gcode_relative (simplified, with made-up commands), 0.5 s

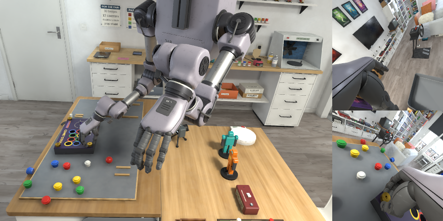R 340 -332 950, -1 1 -100, 90 -43 -1, 19, tips 15 30 124, 22 64 125, 5 63 124, -12 43 55, -28 40 51. L 589 256 1362, 0 0 -100, -100 0 0, 96, tips 15 12 123, 26 -105 124, 5 -106 125, -16 -106 122, -40 -102 103. Base. Camera 958 523 1723, -73 -48 -48, -58 81 7

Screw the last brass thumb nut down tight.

T1 G91 G1 X1.0 Y-1.0 Z-0.1 A0.1 B-0.1 C-58.3 S3.8
